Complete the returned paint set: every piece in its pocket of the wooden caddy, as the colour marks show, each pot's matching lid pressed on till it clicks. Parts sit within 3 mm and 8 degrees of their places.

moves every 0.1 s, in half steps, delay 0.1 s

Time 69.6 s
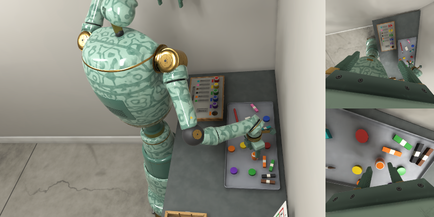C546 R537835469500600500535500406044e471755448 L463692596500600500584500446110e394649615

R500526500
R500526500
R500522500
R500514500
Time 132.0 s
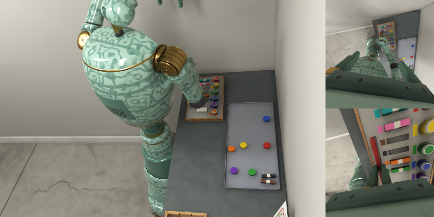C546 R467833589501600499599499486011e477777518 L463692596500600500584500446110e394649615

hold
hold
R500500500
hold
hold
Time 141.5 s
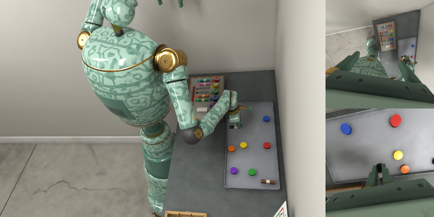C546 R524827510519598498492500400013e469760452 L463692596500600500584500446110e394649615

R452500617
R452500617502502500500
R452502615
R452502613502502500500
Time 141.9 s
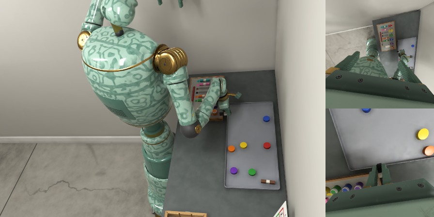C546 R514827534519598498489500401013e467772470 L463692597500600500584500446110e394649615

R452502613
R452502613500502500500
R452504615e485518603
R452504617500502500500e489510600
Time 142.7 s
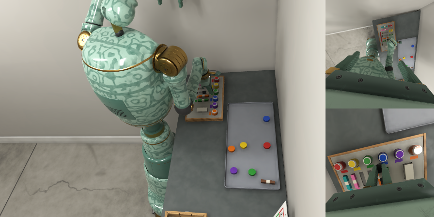C546 R495829581519598497486500401013e460780512 L463692597500600500584500446110e394649615

R476506554e516492544
R486506534e509494528
R492506519
R495508507
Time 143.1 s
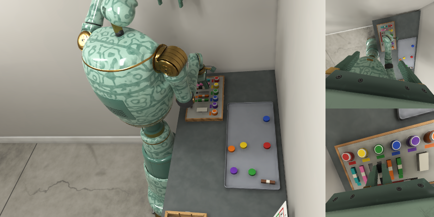C546 R490830592519598498486500401013e462778522 L463692597500600500584500446110e394649615

R498508502
R500506500
hold
hold
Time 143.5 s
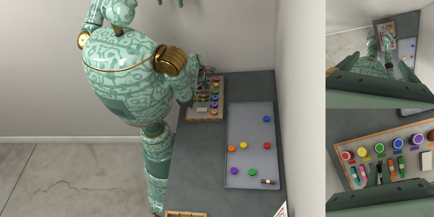C546 R490832592519598498486501401013e463778523 L463692596500600500584500446110e394649615

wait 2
R498516498498502498500
R496532497
R498534498
R498530500
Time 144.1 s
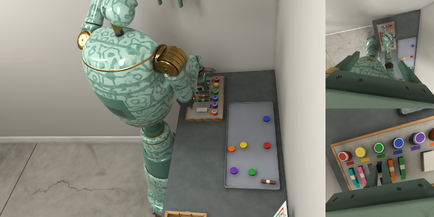C546 R490834592520598497485500401013e464778523 L463692596500600500584500446110e394649615

R498522500
R500514500
R500508500
R500506498
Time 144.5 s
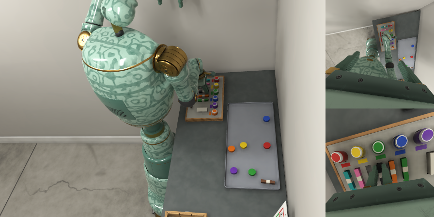C546 R490840592520598497485500401013e465778523 L463692597500600500584500446110e394649615

hold
R498500500
hold
hold
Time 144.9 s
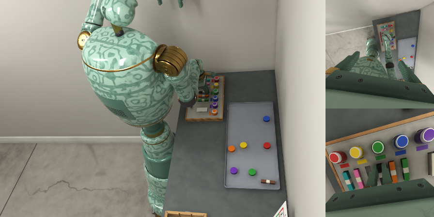C546 R490841592520598497485500401013e465778523 L463692596500600500584500446110e394649615

R500500500500500500510
R500500500500500500508
hold
hold
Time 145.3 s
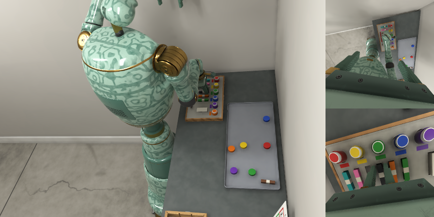C546 R490841592520598497485500401022e465778523 L463692597500600500584500446110e394649615

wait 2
R500492498
R500484498
R500472500
R500466498e494500497
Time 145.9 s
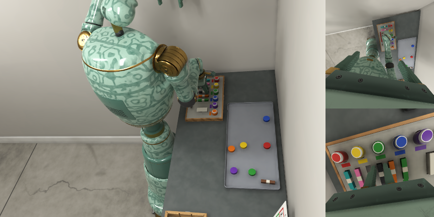C546 R490839592520598497485500401021e465778523 L463692597500600500584500446110e394649615

R505470483500500502500e497504485
R513482462500502502505e498508467
R522488437500502502500e498510445
R530492416500502502500e501508427
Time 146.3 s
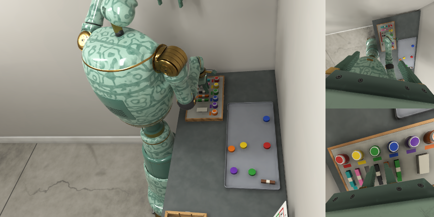C546 R491834587518598497484500401026e464779519 L463692597500600500584500446110e394649615

R536494397499502504500e505506409
R540494383499502504500
R543494380501502504500
R543496380
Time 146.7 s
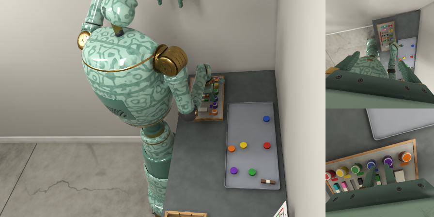C546 R499832565516599497483500401026e464780501 L463692596500600500584500446110e394649615

R543496378499502504500e518478395
R543496378499502504500e521470396
R543498380499502504500e519460398
R541498379499502504500e516454403
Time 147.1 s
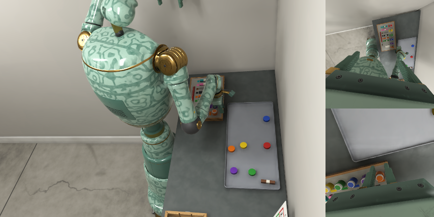C546 R508832540513599498482500402026e468776478 L463692596500600500584500446110e394649615

R541498379499502504500e513446407
R541498379501502504500e510444412
R543498380501504504500e508440422
R543500380
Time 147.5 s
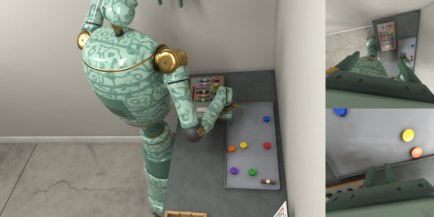C546 R517831514509600499481500402026e470765458 L463692596500600500584500446110e394649615

R543500380500502502500
R541502379499502504500
R541502379499502504500
R543504378499502504500
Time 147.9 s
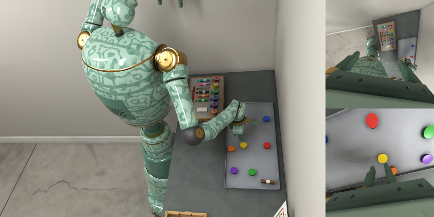C546 R525832492507600499479500402026e471752445 L463692596500600500584500446110e394649615

R543504380502502502500
R543506378502502502500
R541508379500502502500e512486492
R540510381499502504500
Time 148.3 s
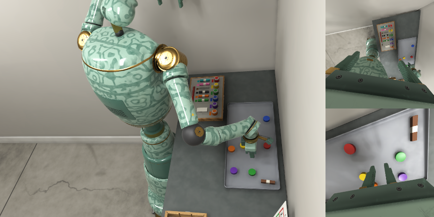C546 R535833463503600500478501402026e473744439 L463692596500600500584500446110e394649615

R537512391
R534512405500502502500
R527516424
R519518441498500502500
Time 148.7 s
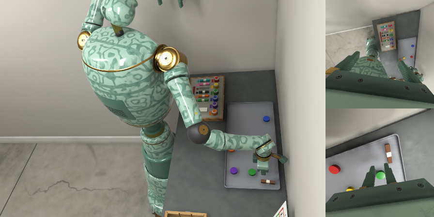C546 R543836441501600501476501403026e479743440 L463691596500600500584500446110e394649615

R511518461498500502500
R506516481
R501516492
R500512498
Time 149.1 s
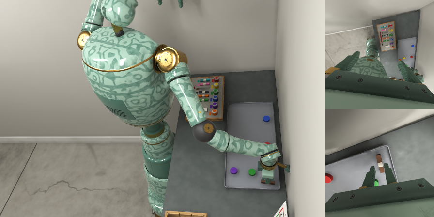C546 R545839435500600500476500403026e484745443 L463692596500600500584500446110e394649615

hold
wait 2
R498500500
hold
hold
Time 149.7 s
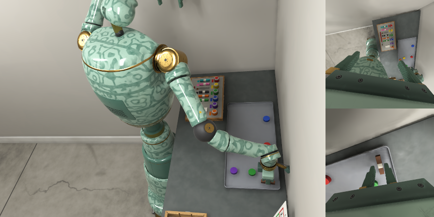C546 R545841434500600500476500403026e484746444 L463692596500600500584500446110e394649615

hold
R498508500
R498516500
R498520500
R500516500
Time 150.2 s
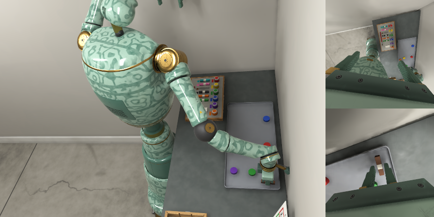C546 R545843434500600500476500403026e485748445 L463692596500600500584500446110e394649615

R500510500
R500504500
hold
hold
R500500500500500500482
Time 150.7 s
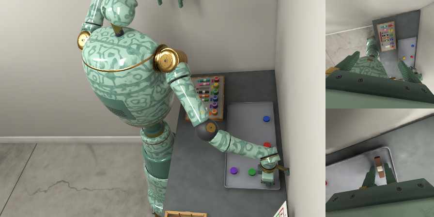C546 R545845434500600500476500403026e486749447 L463692596500600500584500446110e394649615

hold
hold
hold
R498500500500500500495
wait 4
R500494500
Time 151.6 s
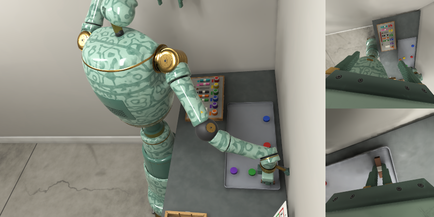C546 R545845434500600500476500403013e486749447 L463692596500600500584500446110e394649615

R500490500
R500484500
R498476502
R493464517
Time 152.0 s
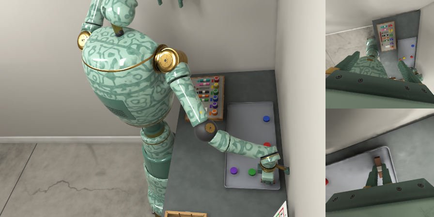C546 R545843434500600500476500403013e485748446 L463692596500600500584500446110e394649615

R487456536
R478458561502498500500
R470466584e465486481
R462472603e458510496
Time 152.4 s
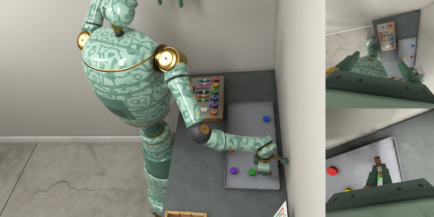C546 R542834443501600500477500403013e480743440 L463691596500600500584500446110e394649615

R460476615500498502500e463518503
R459480621e479516506
R459486621502498500500
R459490621502498500500
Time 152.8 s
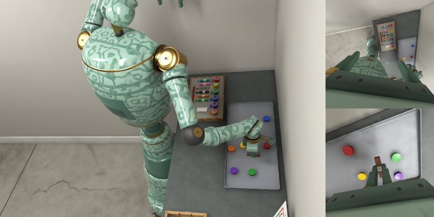C546 R534830467501600499478499403013e472745440 L463691596500600500584500446110e394649615

R457492620
R457492622502498500500
R458494618502496500500e514540535
R457496620
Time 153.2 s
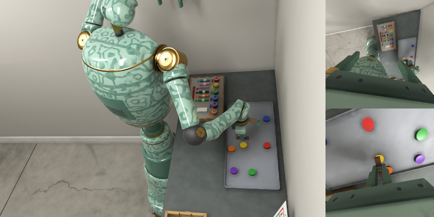C546 R525828492501600500479500402013e473749443 L463692596500600500584500446110e394649615

R458498618500498502500
R458498618
R460500619500498500500e515556570
R458500618e507558581
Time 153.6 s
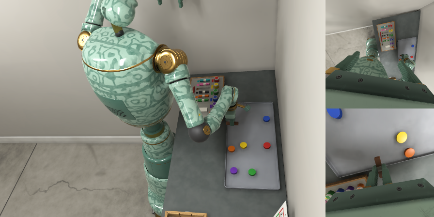C546 R516828517501600499480499402013e478759454 L463691596500600500584500446110e394649615

R458500618502498500500e504554586
R458500618e499552593
R458502616502498502500e493546601
R458502616500498500500
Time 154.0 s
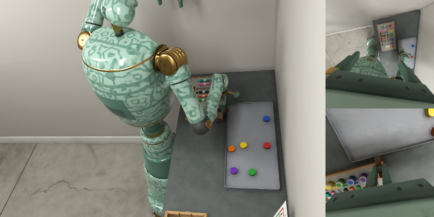C546 R508828539501600499481500402013e478771472 L463692596500600500584500446110e394649615

R458502618500496500500
R458502618
R458504618
R458504618
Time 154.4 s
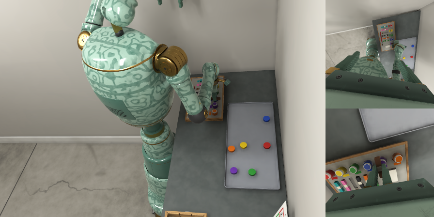C546 R498829567501600499483499401013e476778495 L463692596500600500584500446110e394649615

R458504614502498498500
R462504607
R466504593502498500500e501486584
R472504574e504484566
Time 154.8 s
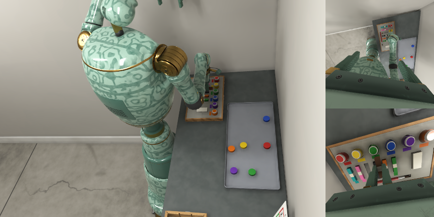C546 R491830587502600499484499401013e473778517 L463692597500600500584500446110e394649615

R480506555
R487508536
R492508521500498500500
R497508507
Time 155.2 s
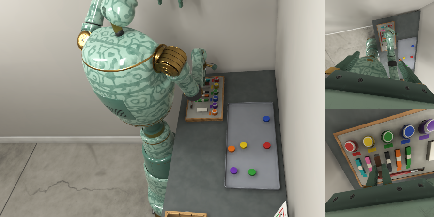C546 R486831601502600499485499401013e473775529 L463692597500600500584500446110e394649615

R500508502
hold
hold
hold
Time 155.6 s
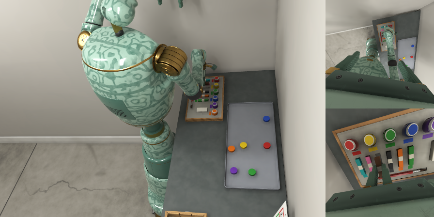C546 R486833602502600499486499401013e474775530 L463692597500600500584500446110e394649615

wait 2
R498516498502500498500
R496532497
R496536497
R500528500
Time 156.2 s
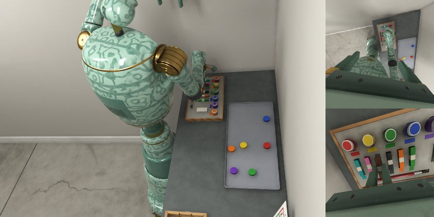C546 R486835601502600500486500401013e474775530 L463692597500600500584500446110e394649615

R500522500
R500514500
R500508500
R500504498
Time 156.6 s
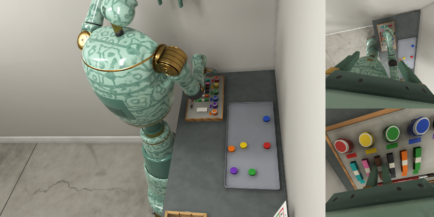C546 R486841601502600500486500401013e475774530 L463692597500600500584500446110e394649615

R498502498
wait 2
R500500500
hold
R500498500500502500510
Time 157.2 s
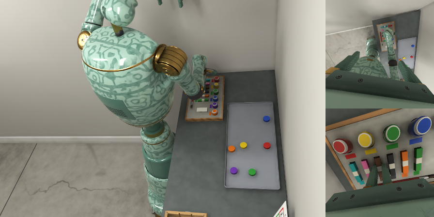C546 R486842601502600500486500401013e475774530 L463692597500600500584500446110e394649615

R500498500500502500508
hold
hold
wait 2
R500490500
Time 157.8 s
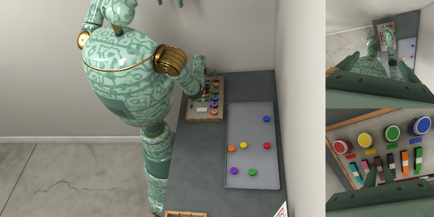C546 R486842601502600500485500401021e475774530 L463692597500600500584500446110e394649615

R501480496
R507476483
R518476467500500498526
R533480445e516514446
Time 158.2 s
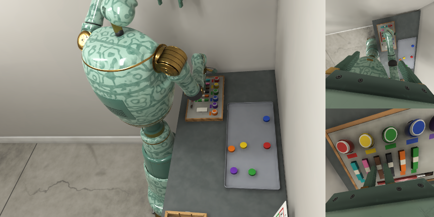C546 R486839600502600500485500401021e474775528 L463692597500600500584500446110e394649615

R545484425498500498500
R556488409498500498500
R560488397499500496500
R563492392499500496500
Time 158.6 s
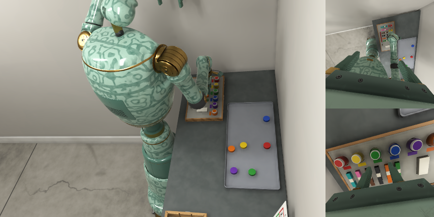C546 R493835588504600500485501401047e478778514 L463692597500600500584500446110e394649615

R563494392499500496500e533490402
R563496394499500496500e534482405
R565496394499502496500e532476406
R565498392499502496500
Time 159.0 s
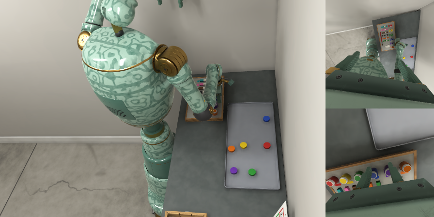C546 R507833566507600500485501401047e483776493 L463692596500600500584500446110e394649615

R563498392
R561500393497500495500
R563500394
R563502394499502496500
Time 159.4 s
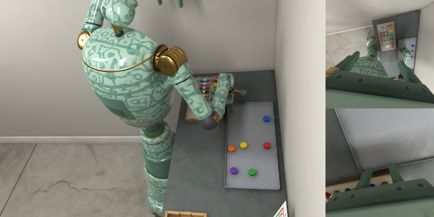C546 R522833541510600499484501401047e489769474 L463692596500600500584500446110e394649615

R563502394499502496500
R563504394499500496500
R565504392499500496500
R563506394499500494500
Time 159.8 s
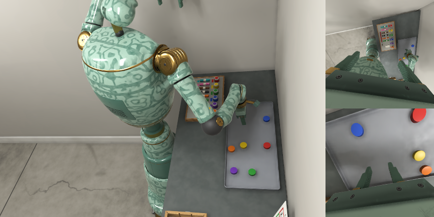C546 R533833521512599499484500401047e492758459 L463692596500600500584500446110e394649615

R562508396499502494500
R557512403
R551512412497500495500
R540512430
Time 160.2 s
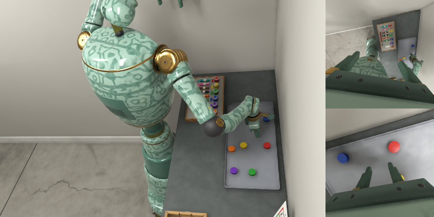C546 R548835497515599498483501401047e493750451 L463692596500600500584500446110e394649615

R530512447
R518514467
R510516479500502498500
R504514491
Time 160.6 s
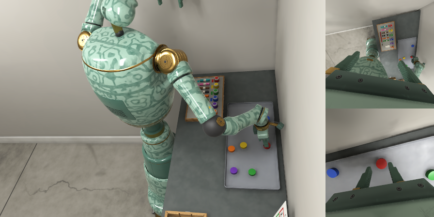C546 R555838485516599498484500401047e494748450 L463692596500600500584500446110e394649615

R500510498
hold
hold
hold
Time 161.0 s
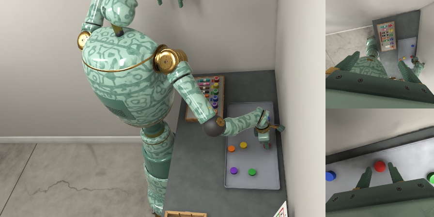C546 R556841484517599498483501401047e493749451 L463692596500600500584500446110e394649615

hold
hold
R500510500
R500520500
R500522500
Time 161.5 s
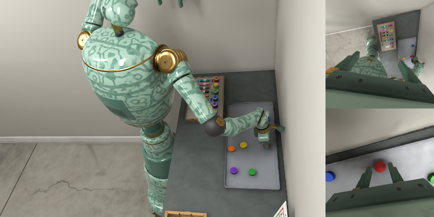C546 R556841484517599498483500401047e493750451 L463691596500600500584500446110e394649615

R500516500
R498510500
hold
hold
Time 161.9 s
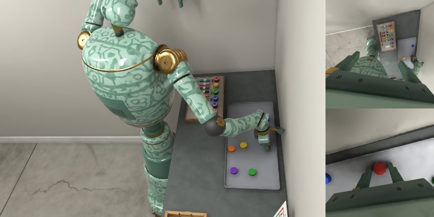C546 R556845484517599498483500401047e493752453 L463692596500600500584500446110e394649615

R500500500498500500476
hold
hold
hold
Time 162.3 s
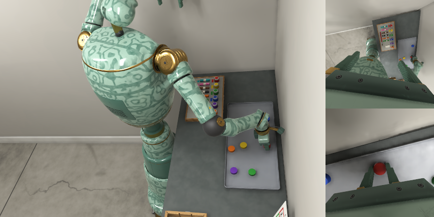C546 R556845484517598497483500401033e494752454 L463692596500600500584500446110e394649615

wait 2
R500494500
R500490500
R500484500
R497478504
R493464517500496500500
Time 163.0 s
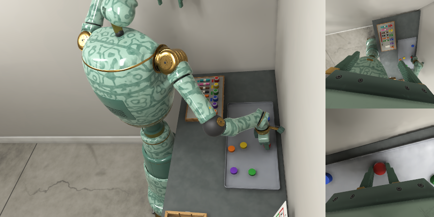C546 R556844484517598497483500401033e494751453 L463692596500600500584500446110e394649615

R487454536500494500500
R476456561500492500500
R468464582502490500500
R461472601500488500500
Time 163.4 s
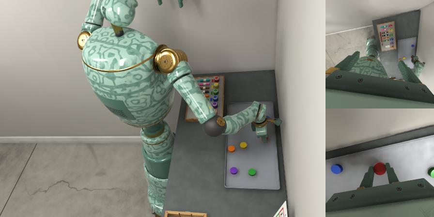C546 R553835491518598497487500401033e494748450 L463691596500600500584500446110e394649615

R458476614500486502500
R456482618500486502500
R455486620502486500500
R455490620502486500500
